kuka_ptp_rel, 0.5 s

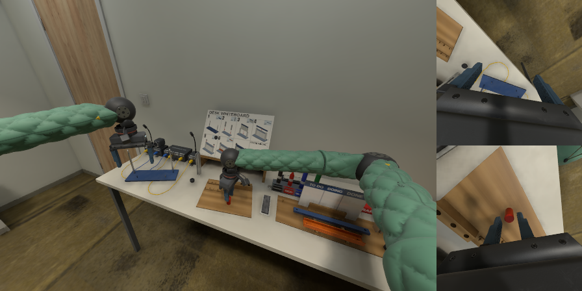R joints 82 52 -88 121 83 -88 25, 650 -193 56, 0 0 -100, -70 72 0, 33. L joints 100 48 -88 111 -80 97 -116, 716 187 262, 0 0 -100, 0 100 0, 110. Torso joints 588. Base. Camera 152 -21 579, 88 -21 -44, -23 -97 0

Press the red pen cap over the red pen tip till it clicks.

R: PTP_REL {A1 -1.37, A2 -0.14, A3 -1.01, A4 -0.28, A5 -2.24, A6 1.40, A7 0.07}
L: PTP_REL {A1 -0.04, A2 0.02, A3 -0.02, A4 0.05, A5 -0.05, A6 -0.05, A7 0.02}
SET_torso({t1 0.9})
